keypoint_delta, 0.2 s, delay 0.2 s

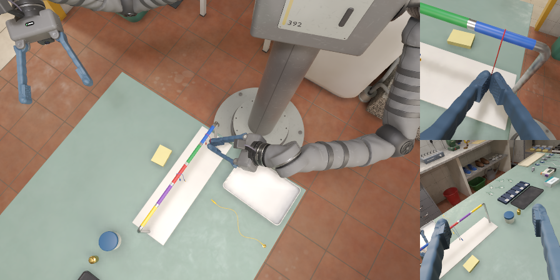R -338 618 303, 29 34 -90, -96 5 -29, 124. L 8 912 260, -76 57 31, 38 -1 92, 0. Camera 988, 0 96 29, 100 0 0

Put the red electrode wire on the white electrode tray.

R500500500 L513441491500501500500501499
